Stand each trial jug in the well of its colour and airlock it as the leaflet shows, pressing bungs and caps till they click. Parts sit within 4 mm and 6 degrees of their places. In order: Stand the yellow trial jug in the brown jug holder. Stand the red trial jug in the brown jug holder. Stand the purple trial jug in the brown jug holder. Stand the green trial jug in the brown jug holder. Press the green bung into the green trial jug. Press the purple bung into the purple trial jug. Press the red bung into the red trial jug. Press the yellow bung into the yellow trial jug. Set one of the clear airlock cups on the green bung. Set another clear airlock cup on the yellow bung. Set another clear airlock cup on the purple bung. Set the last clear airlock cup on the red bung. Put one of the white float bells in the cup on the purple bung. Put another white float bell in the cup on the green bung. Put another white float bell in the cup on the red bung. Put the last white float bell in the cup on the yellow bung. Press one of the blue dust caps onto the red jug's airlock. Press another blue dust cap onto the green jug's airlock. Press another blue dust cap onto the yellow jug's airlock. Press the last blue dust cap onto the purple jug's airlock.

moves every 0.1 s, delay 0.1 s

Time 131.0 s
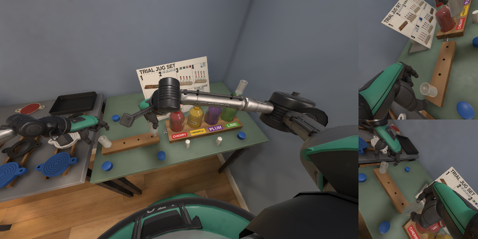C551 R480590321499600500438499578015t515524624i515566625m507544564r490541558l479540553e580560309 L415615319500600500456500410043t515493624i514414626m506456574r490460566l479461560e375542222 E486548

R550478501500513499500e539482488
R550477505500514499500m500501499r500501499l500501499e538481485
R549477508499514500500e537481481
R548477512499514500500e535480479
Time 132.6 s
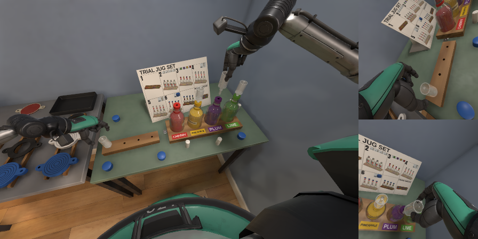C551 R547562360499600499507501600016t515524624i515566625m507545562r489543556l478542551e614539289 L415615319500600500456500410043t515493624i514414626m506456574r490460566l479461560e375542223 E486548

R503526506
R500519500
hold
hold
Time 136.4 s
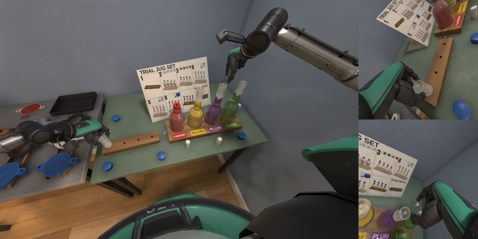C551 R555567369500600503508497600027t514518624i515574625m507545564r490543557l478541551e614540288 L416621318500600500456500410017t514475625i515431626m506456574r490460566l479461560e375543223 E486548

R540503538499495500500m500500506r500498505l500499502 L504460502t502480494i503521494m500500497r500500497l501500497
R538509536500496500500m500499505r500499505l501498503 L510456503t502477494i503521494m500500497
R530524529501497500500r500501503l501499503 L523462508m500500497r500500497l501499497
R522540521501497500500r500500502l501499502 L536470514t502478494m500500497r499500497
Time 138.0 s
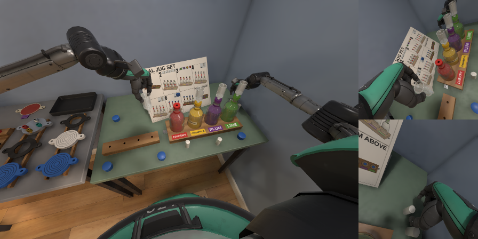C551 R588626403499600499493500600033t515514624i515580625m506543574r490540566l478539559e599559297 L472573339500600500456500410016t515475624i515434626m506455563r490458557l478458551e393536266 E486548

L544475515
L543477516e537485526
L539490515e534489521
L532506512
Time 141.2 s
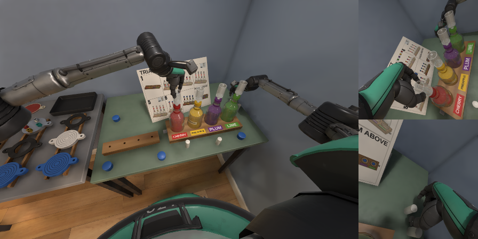C551 R588628404499600500493500600033t515514624i515580625m506543574r490540566l478539559e599560298 L499579351500600500456500410016t515475624i515434626m506455563r489457556l478458551e416538284 E486548

hold
hold
hold
R500507500t500503500i500497500 L499501500t502484496i503515496
R501513499t500509500i500491500 Lt501495499i501504499
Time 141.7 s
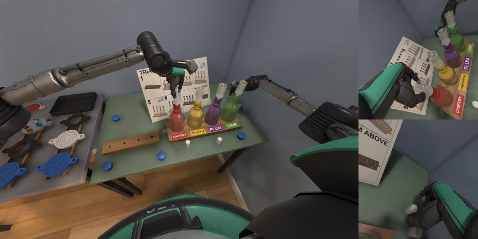C551 R588628403499600500493500600033t515514624i515580625m506543574r490540566l478539559e599560298 L499579351500600500456500410016t515475624i515434626m506455563r489457556l478458551e416538284 E486548

R500511499t500512500i500488500 L500501500t500501500i500499500
R500505500t500511500i500488500 L500499499t500501500i499499500
Rt500509500i500487500 L501491495t500502500i500499500
R500500500t500509500i500494500 L503480489t500502500i500498500
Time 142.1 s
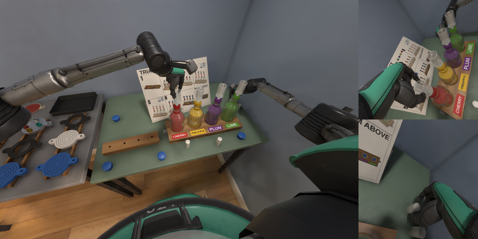C551 R588632403499600500493500600016t515525624i515569626m506543574r490540566l478539559e597561298 L499579351500600500456500410019t515477624i515432626m506455563r489457556l478458551e415538284 E486548

Rt500504501i501494500 L506475477t500506500i500493500m500501502r500501502l500501501
R500497499t501502499i501494498m500501499 L509476466500501500500t500510500i500488500m500501506r500500504l500501502
R498484498t501507497i502487496m500500497r500500498l501500498 L511484461t500514500i500485499r500501503l501502505
R496469496t502515494i503483493r500500497 L510492462m500500506r500501506l501501503e496492498
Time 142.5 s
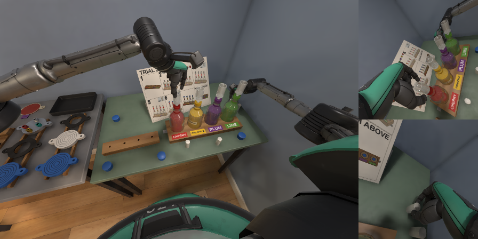C551 R588632403499600500493500600009t515529625i516562626m506543574r490540566l478539559e597561298 L501570342501600501456501410028t514483624i515424626m506456565r490458558l478459552e413534283 E486548

R493456493t502516495i502486495m500500497r500500497l501500497 L506497475t500505500m500500506l501501505
R489449489t502517495i502485495m501500497r500500497 Li500498500r500501505l501501504
R485448486m501500497r500500497l500500498 Lr500500502l501501503
R483449483m500500497r500500497l500500498 Lm500500501r500500502
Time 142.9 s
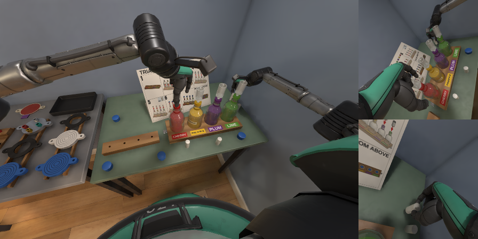C551 R585612400500600501493499600007t515529624i516560625m506544570r490540562l479539556e607553293 L504568332500600501456501410043t514493624i515414625m506456573r490460565l479461558e412532282 E486548

R481450481 Ll500500501
R480450480m500500497r500501497l500501498
R479451480
R479451480m500500497r500501498l500501498
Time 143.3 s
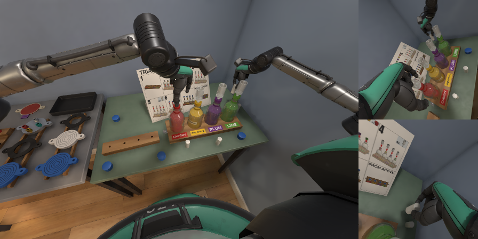C551 R577591391500600501493499600007t515529624i516560625m507544566r490540559l479540553e613546288 L504568332500600500455500410043t515493624i515413625m506456574r490459566l479461560e412532282 E486548

R478452480e505485497
R477454478m500501498r500501499l500501498
R473459473
R468466469
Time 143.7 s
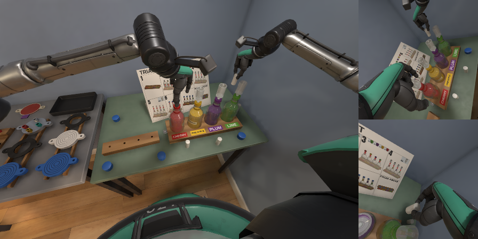C551 R568572382500600501493499600008t515530624i516560625m507544564r490541557l478541551e615540287 L504568332500600500455500411043t515493624i515413625m506456574r490459566l479461560e412532282 E486548

R465471467r499501499
R465476467
R470486472
R478498479
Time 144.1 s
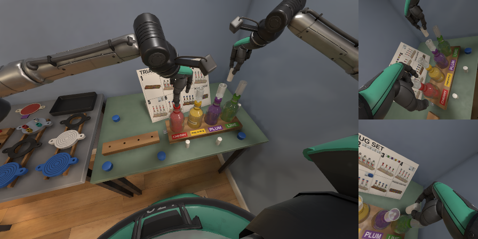C551 R554560368500600501493499600008t515530624i516560625m507545563r490542556l478541551e614539288 L504568332500600500455500411043t515493624i515413625m506456574r490459566l479461560e412532282 E486548

R487502488
hold
hold
R500500500
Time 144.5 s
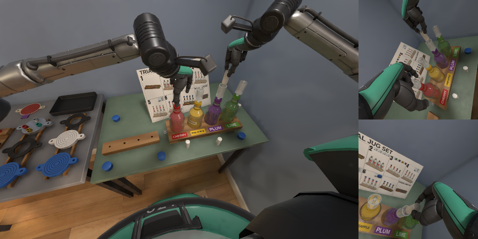C551 R549561364500600500493500600008t515530624i516560625m507545563r490542556l478541551e614539288 L504568332500600500455500411043t515493624i515413625m506456574r490459566l479461560e412532282 E486548

hold
hold
R499503500
R499506501
R499510501
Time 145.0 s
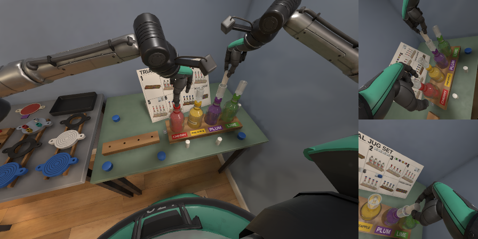C551 R549562364500600500493500600008t515530624i516560625m507545563r490542556l478541551e614540288 L504568332500600500455500411043t515493624i515413625m506456574r490459566l479461560e412532282 E486548

R500513500
R500516499
R500517499
R500517500
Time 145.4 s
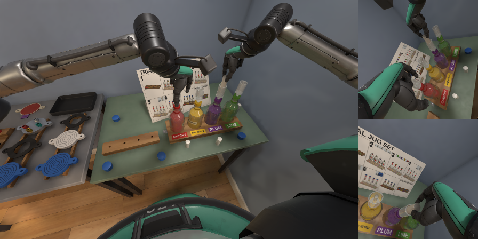C551 R549568364500600500493500600008t515530624i516560625m507545563r490542556l478541551e615540287 L504568332500600500455500411043t515493624i515413625m506456574r490459566l479461560e412532282 E486548

R500515500
R500512500
R500508500
R500504500
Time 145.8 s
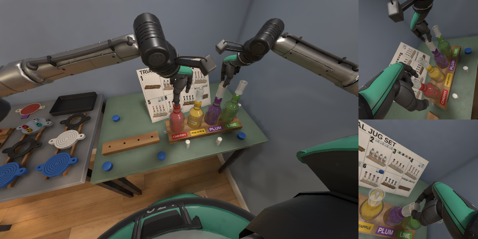C551 R549573364500600500493500600008t515530624i516560625m507545563r490542556l478541551e616541286 L504568332500600500455500410043t515493624i515413625m506456574r490459566l479461560e412532282 E486548

hold
hold
hold
R500504499t501509498i501492498
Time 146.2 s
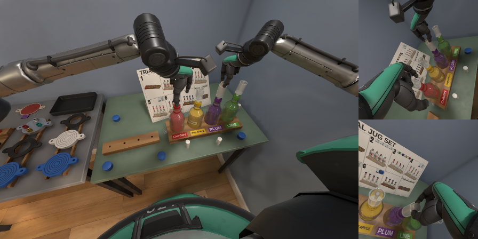C551 R549573364500600501493499600008t515530624i516560625m507545563r490542556l478541551e616541286 L504568332500600500455500410043t515493624i515413625m506456574r490459566l479461560e412532282 E486548

R500504499t500501500i500499500
Rt500499500i500501500
R501503500t500499500i500501500
R505494502499499500500t500498500i500502500
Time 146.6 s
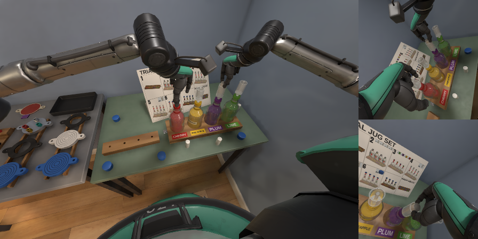C551 R549573364500600501493499600011t515527624i515561625m507545563r490542556l478541551e616541286 L504568332500600500455500411043t515493624i515413625m506456574r490459566l479461560e412532282 E486548

R512485506499498500500t500498500i499503500
R526483515500495500500t500492500i499511500m500500502r500500503l500499503
R539487521500492500500t501487500i500515500m500499507r500499504
R546490525500491500500t500488500i500514500m500500505r501497504l501498506
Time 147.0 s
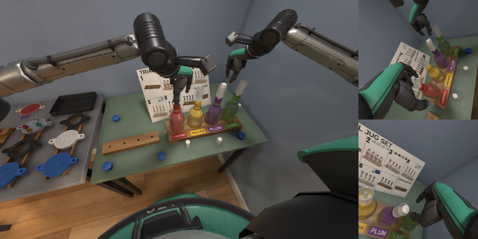C551 R557569369500600500488500599020t515522624i515569626m507545565r490542558l478541552e617540284 L504568332500600500455500411043t515493624i515413625m506456574r490459566l479461560e412532282 E486548

R547493526500491500500t500494500m499500506r500499505l501499504
R545499526500491500500m499500505r500500504l500500503
R542508524501491500500r500501503l500500502
R533526518501493500500r500500502
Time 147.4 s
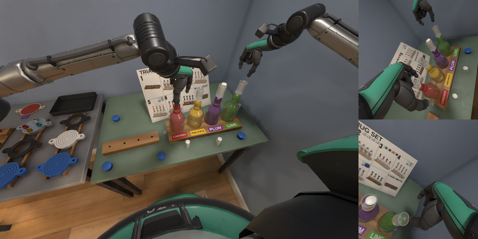C551 R578568381499600500473500596034t515513624i515580625m506544573r490541564l478540558e618538282 L504568332500600500455500410043t515493624i515413625m506456574r490459566l479461560e412532282 E486548

R523541512500496500500m500500501r500500502l501500501
R518548509500497500500l501500501e500505499
R517549509501497500500
R518549510501497499500
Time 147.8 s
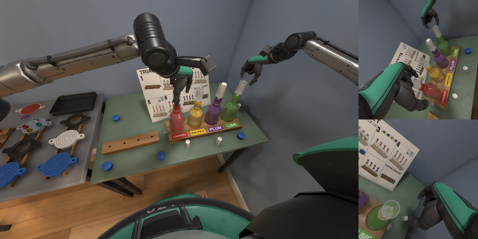C551 R586584385499600499468500595034t515514624i515580625m506544574r490540566l479539559e618540282 L504568332500600500455500410043t515493624i515413625m506456574r490459566l479461560e412532282 E486548

R517550509500496499500
R516549509500496500500
R516549509501497500500
R515549508501498500500
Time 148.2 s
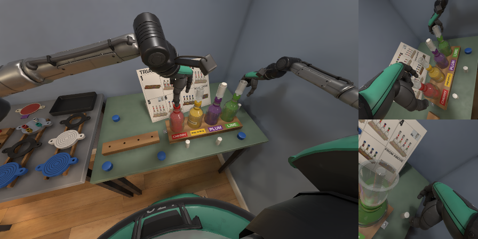C551 R593605390499600499462500593034t515514624i515580625m506544574r490540566l479539559e615546285 L504568332500600500455500410043t515493624i515413625m506456574r490459566l479461560e412532282 E486548

R512548506501498499500
R508542504500498499500
R504533502
R501519501
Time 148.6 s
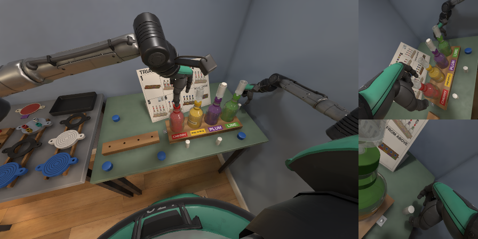C551 R598624392499600499459500591034t515514624i515580625m506544574r490540566l479539559e608555290 L504568332500600500455500410043t515493624i515413625m506456574r490459566l479461560e412532282 E486548

hold
hold
hold
R500506500t500503500i500497500
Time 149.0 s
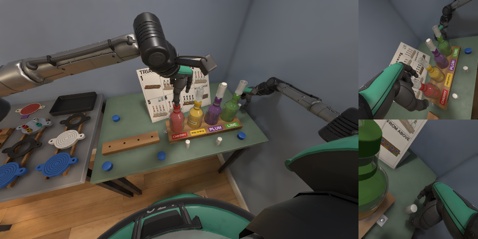C551 R598628392499600500460500591034t515514624i515580625m506544574r490540566l479539559e607558291 L504568332500600500455500411043t515493624i515413625m506456574r490459566l479461560e412532282 E486548

R500512500t500508500i500491500
R500511500t500512500i500488500
R500505500t500511500i500487500
Rt500510500i501487500
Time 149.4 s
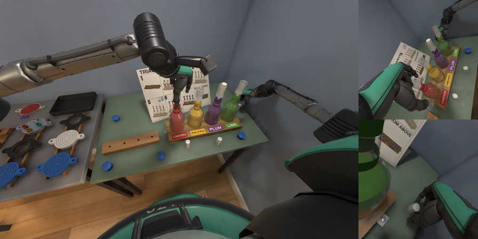C551 R598631392499600500460500591019t515523624i515570626m506544574r490540566l479539559e605559291 L504568332500600500455500411043t515493624i515413625m506456574r490459566l479461560e412532282 E486548

Rt500510500i500494500
Rt500501500i500497499
R500498499t501505498i501491497m500500499r500500499
R499485499500501500500t501510496i502484495m500500497r500500497l500500497
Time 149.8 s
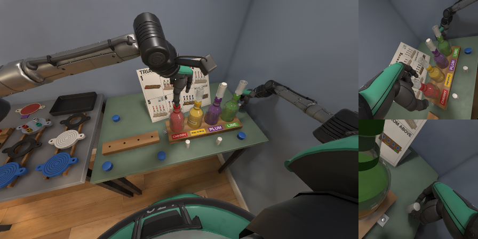C551 R598631392499600500460500591010t515529625i515563626m506544574r490540566l479539559e605560292 L504568332500600500455500411043t515493624i515413625m506456574r490459566l479461560e412532282 E486548

R497469498500502500500t502516495i503483494e514483492
R496457496501503500500t501516495i502485495m500500497r500500497e519475489
R494452493500505501500t501517495m500500497r500500497l501501498
R491450491500508501500m500500497l501501498
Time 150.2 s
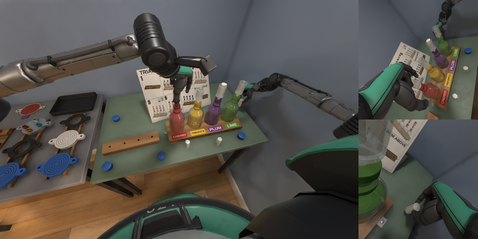C551 R597618391500600501463499593008t515529624i516560625m506544571r490540562l479539556e610554288 L504568332500600500455500411043t515493624i515413625m506456574r490459566l479461560e412532282 E486548

R488450490500510500500i503484494m500500497r500500497l500501498
R487450489499510500500
R487450489499510501500m500500497r500501497l500500498
R486450489500511501500
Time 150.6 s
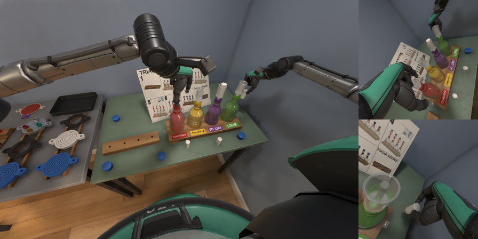C551 R592597387500600500476500597008t515529624i516560625m506544567r490540559l479541554e617543282 L504568332500600500455500411043t515493624i515413625m506456574r490459566l479461560e412532282 E486548

R486450488499511500500m500500497r500501498l500501498
R487450488499511500500
R487451488499511500500t502516495m500501498r499501499l500501499
R486452488500512501500
